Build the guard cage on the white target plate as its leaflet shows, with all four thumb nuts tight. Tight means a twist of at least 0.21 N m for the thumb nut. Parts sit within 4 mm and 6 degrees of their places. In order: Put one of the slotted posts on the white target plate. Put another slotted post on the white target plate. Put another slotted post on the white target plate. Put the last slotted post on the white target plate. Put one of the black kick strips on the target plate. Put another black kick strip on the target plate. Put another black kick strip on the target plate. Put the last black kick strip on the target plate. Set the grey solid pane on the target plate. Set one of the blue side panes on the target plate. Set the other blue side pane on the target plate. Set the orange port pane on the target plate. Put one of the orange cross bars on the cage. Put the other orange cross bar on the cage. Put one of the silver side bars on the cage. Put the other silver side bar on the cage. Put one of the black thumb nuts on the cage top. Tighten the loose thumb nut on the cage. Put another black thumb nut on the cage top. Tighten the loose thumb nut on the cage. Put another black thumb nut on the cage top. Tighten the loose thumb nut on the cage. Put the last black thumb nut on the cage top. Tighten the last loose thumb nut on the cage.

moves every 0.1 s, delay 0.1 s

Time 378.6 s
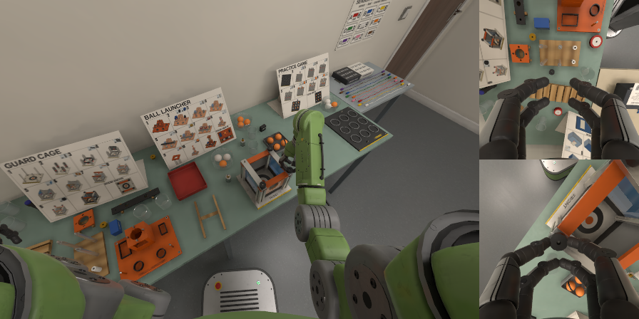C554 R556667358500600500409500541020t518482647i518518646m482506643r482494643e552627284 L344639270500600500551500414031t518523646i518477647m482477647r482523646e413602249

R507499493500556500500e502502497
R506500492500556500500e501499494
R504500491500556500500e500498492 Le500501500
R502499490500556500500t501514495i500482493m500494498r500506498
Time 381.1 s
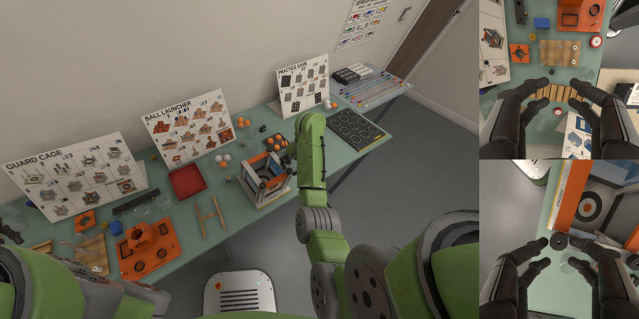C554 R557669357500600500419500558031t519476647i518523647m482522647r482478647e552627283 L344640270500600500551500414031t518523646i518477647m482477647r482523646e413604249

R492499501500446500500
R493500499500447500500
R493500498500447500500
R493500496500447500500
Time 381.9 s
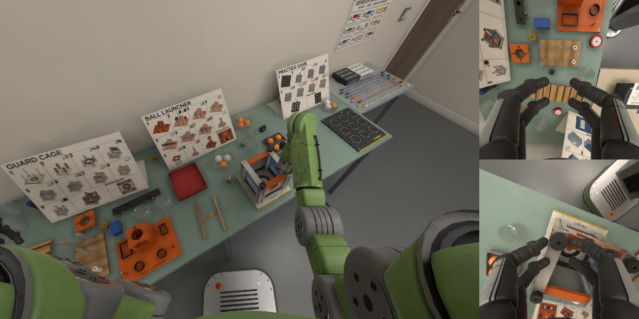C554 R551669356500600500438500421031t519476647i518523647m482523647r482476647e550622281 L344641270500600500551500414031t518523646i518477647m482477647r482523646e413604249

R499499491500447500500
R501499490500447500500
R503500490500446501500
R505500491500446501500
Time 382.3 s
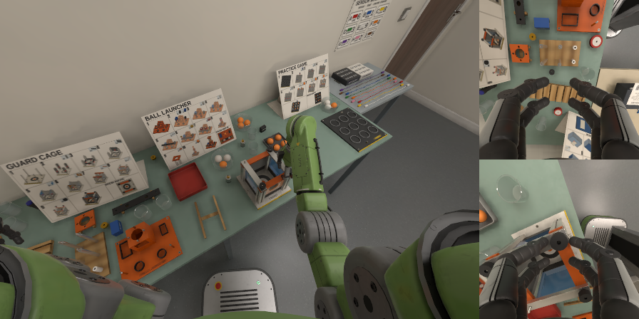C554 R550669353500600500524500403031t519476647i518523647m482523647r482476647e550619277 L344641270500600500551500414031t518523646i518477647m482477647r482523646e413604249

R505499493500447500500
R507499494500447500500
R508500494500446500500
R509500496500446500500
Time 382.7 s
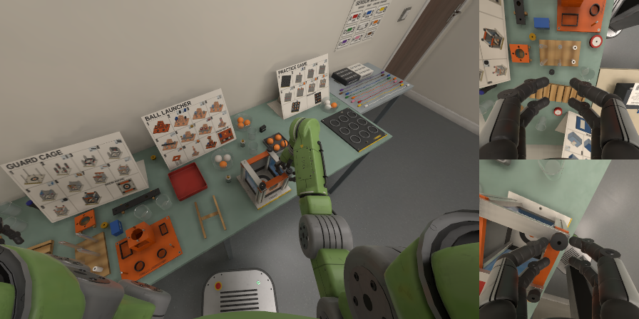C554 R552669350500600500587500451031t519476647i518523647m482523647r482476647e550616274 L344641270500600500551500414031t518523646i518477647m482477647r482523646e413604249

R509500498500450500500
R506500499500469500500
R503499499500489500500
hold
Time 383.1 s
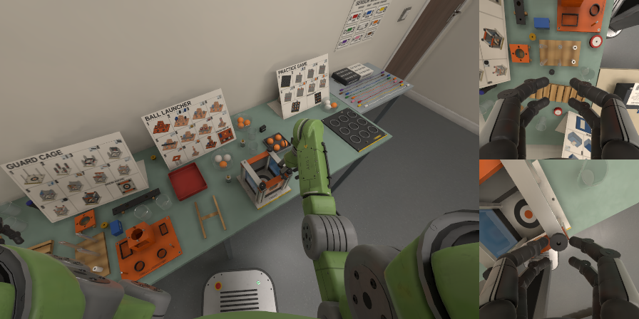C554 R555669349500600500600500507031t519476647i518523647m482523647r482476647e551613273 L344640270500600500551500414031t518523646i518477647m482477647r482523646e413604249

hold
Rt500504500i500497500m500497500r500503500
R501500499500502500500t500506500i500494500m500495500r500505500
R501500499500503500500t500506500m500495500r500505500
R500499499500504500500t500503500i500494500m500495500r500505500
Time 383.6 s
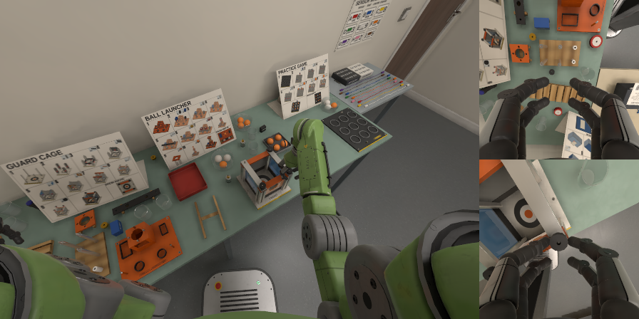C554 R555669349500600500600500505024t519480647i518520647m482520647r482479647e551613273 L344641270500600500551500414031t518523646i518477647m482477647r482523646e413604249

R500499499500508500500t500500499i500499499m500495500r500505500
R499500499501513500500t500510496i500486495m500489496r500511496
R497500500501523500500t500519492i500475489m500479490r500521490
R496499500500533500500t500521491i500471486m500477488r500523488
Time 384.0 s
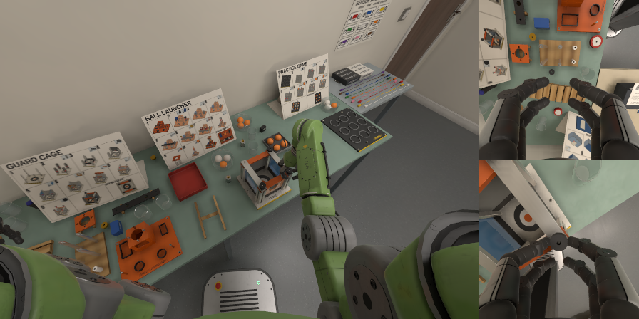C554 R554669349500600500599500490021t518481646i518519647m482511645r482488645e551614272 L344640270500600500551500414031t518523646i518477647m482477647r482523646e413604249

R495499501500544500500t500519492i500473488m500486493r500514493
R494499503500552500500i500474488m500490495r500511495
R494499505500556500500t500518493i500476490m500491496r500509496
R496499506501556500500t500517494i500477491m500492497r500508497
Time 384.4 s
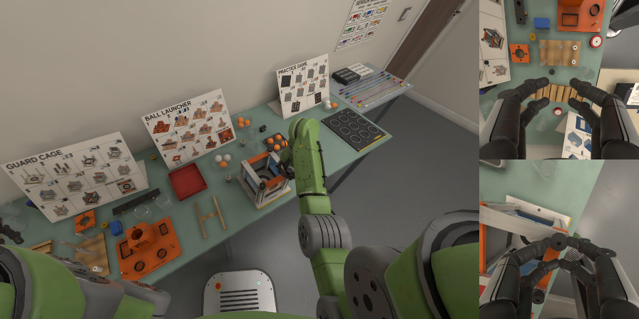C554 R551669351500600499570499428020t518482646i518518647m482505642r482494642e550617274 L344640270500600500551500414031t518523646i518477647m482477647r482523646e413604249

R498499507501556500500t500516494i500478491m500493497r500507497
R499499507501556500500t500515494i500479491m500494497
R501500508500556500500t500514495i500480492m500495498r500505498
R503500508500556501500t500513495i500482493m500496498r500504498
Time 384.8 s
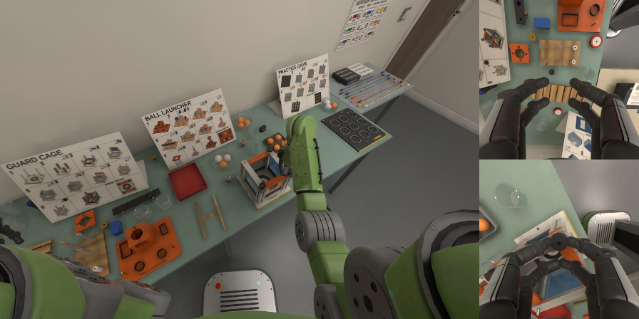C554 R550669354500600500493500400020t518482647i518518647m482506642r482494642e550621278 L344641270500600500551500414031t518523646i518477647m482477647r482523646e413604249

R505499507500556500500t500512496m500497499r500503499
R506499506500556500500i500483494m500498499r500502499e502503507
R507500505501556500500t500511496
R509499503501556500500i500484494m500498499r500502499
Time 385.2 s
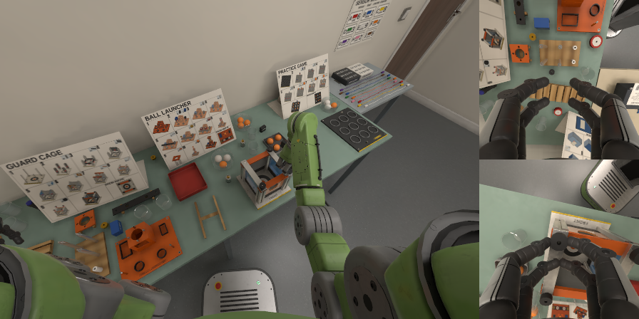C554 R552669357500600500420500439021t518482647i518519647m482506643r482493643e550623282 L344640270500600500551500414031t518523646i518477647m482477647r482523646e413604249

R509499501500556500500m500499499r500501499
R509500500500556500500i500485494
R510500498500556500500
R509500496500556500500i499484494m500498499r500502499
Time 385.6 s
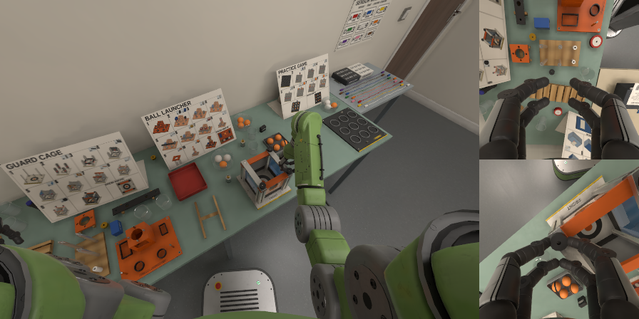C554 R555669358500600500400500509021t518482647i518519647m482507642r482493642e552626283 L344640270500600500551500414031t518523646i518477647m482477647r482523646e413604249

R508500495500557500500t501512496i499483494m500497499r500503499
R507499494500556500500i499482493m500496499r500504499
R506499492500556500500t501513495i499482493
R504500491500556500500t500513495i499483494e501504495
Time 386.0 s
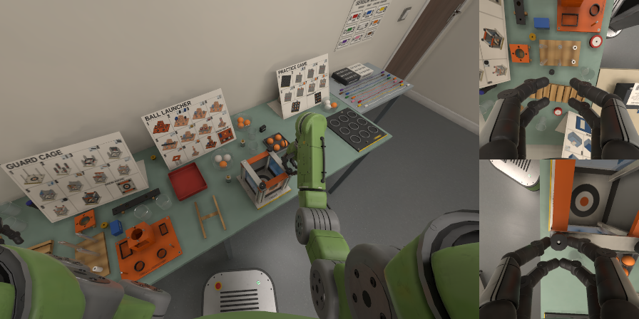C554 R558669356500600500450500586021t519482647i518518647m482506642r482493642e553629283 L344640270500600500551500414031t518523646i518477647m482477647r482523646e413604249

R502500491500556500500t500512495i499483494m500497499r500503499e500499492 Le500501500
R501500490500556500500i499485494m500498499r500502499
R499500491500556500500t500511496i499485495
R497500492500553500500m500499499r500501499
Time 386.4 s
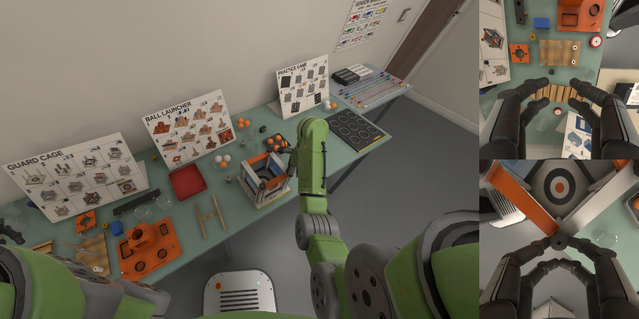C554 R559670352500600500531500595021t519482647i518519647m482506643r482493643e553632280 L344642270500600500551500414031t518523646i518477647m482477647r482523646e413605249

R498499495500533500500
R500500498500511500500
Rt500512496i499483494m500497499r500503499
hold
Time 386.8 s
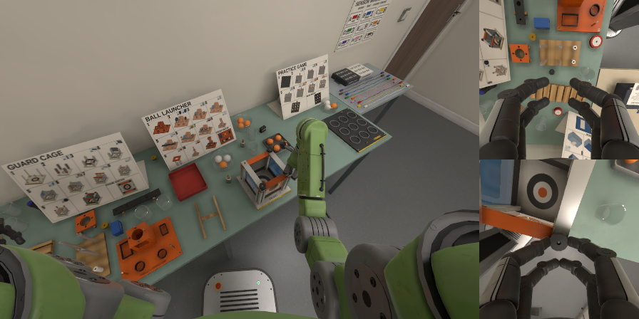C554 R558670351500600500566500575021t518482647i518519647m482507642r482493642e552634279 L344641270500600500551500414031t518523646i518477647m482477647r482523646e413605249

Rt500509496i499487495
R501500499500499500500t500503499i500495499m500499500r500501500
R502499500500495500500t500499500i500501500m500501500r500499500
R503499501500486500500t500499500i500501500m500502500r500498500
R503500502500476500500t500498500i500502500m500503500r500498500
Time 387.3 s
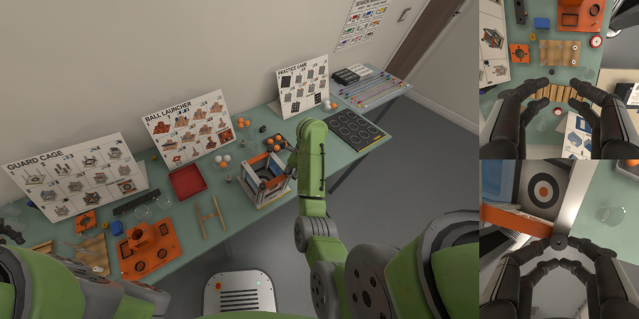C554 R558670351500600500563500577023t518481647i518519647m482507643r482493643e552634279 L344641270500600500551500414031t518523646i518477647m482477647r482523646e413605249

R503500505500461501500t500498500i500502500m500503500r500497500
R503500507500449501500t500495500i500505500m500508501r500492501
R502499508501444500500t500497499m500510502r500490502
R500499508501442500500i500502499m500510503r500490503
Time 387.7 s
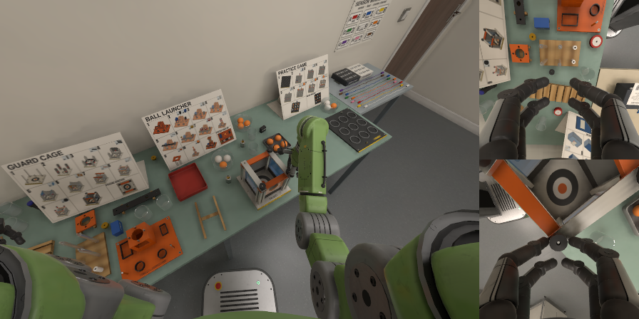C554 R559670354500600500503500600031t518476647i518523647m482513643r482487643e553632281 L344641270500600500551500414031t518523646i518477647m482477647r482523646e413605249

R498499507500442500500t500501500m500508503r500492503
R496499506500443500500t500501500i500499500m500505502
R494500505500442500500m500503501r500497501
R493500504500442500500
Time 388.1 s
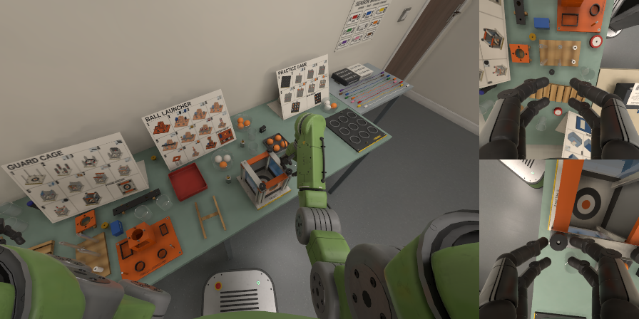C554 R558670357500600500425500566032t518476647i518524647m482522646r482478646e553628283 L344641270500600500551500414031t518523646i518477647m482477647r482523646e413605249

R493499502500442500500
R492499500500442500500m500501500r500499500
R492500498500443501500
R493499496500443501500
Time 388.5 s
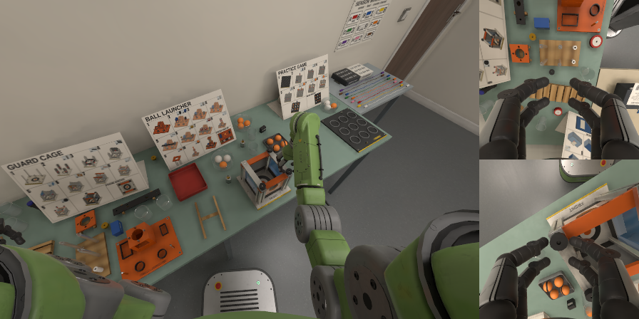C554 R554670358500600500400500495031t518477647i518524647m482523647r482477647e551625283 L344641270500600500551500414031t518523646i518477647m482477647r482523646e413605249

R493500494500442500500
R494499493501442500500
R496499492500442500500
R498500491500442500500
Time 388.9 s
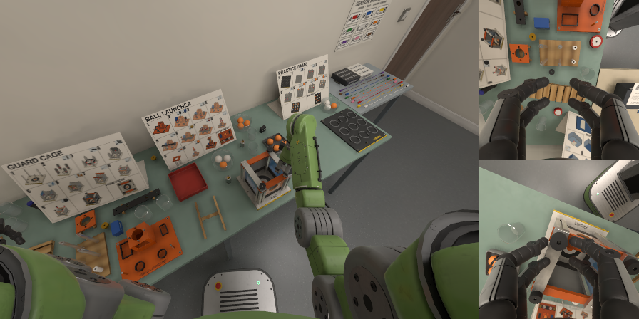C554 R551670356500600500439500421031t518477647i518524647m482523647r482477647e550622281 L344641270500600500551500414031t518523646i518477647m482477647r482523646e413605249

R499500490500442501500
R501500490500443500500
R504500490500443500500
R505500491500442500500
